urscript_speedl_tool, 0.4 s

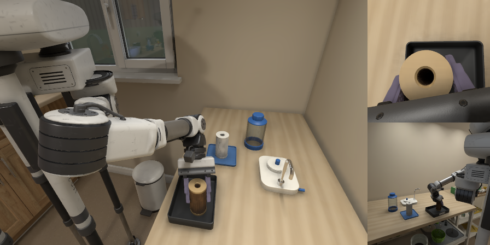R 15 484 371, 1 81 -59, -100 0 -1, 52. Base. Camera 555, -3 50 86, 100 6 0

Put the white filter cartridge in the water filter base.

speedl(in_tool([-0.001, -0.001, 0.001, 0.00, 0.00, 0.00]), a=5)
rq_move(82)
set_base([0.000, 0.000, 0.000])
